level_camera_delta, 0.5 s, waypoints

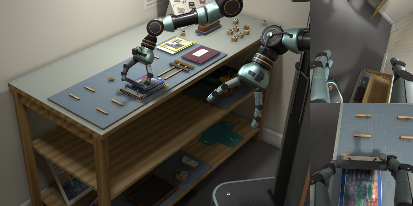R -75 937 1660, -35 84 -42, -81 -5 59, 98, tips 0 -61 146, 12 46 148, -12 62 146. L 236 726 1120, -50 77 -40, -87 -40 30, 126, tips 0 75 145, 12 -74 147, -12 -74 147. Base. Camera 1008, 1 53 85, 100 -1 0

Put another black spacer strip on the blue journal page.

R490506488500500500485t500510501i500500500m500482502 L500500500500500500500 B500500500
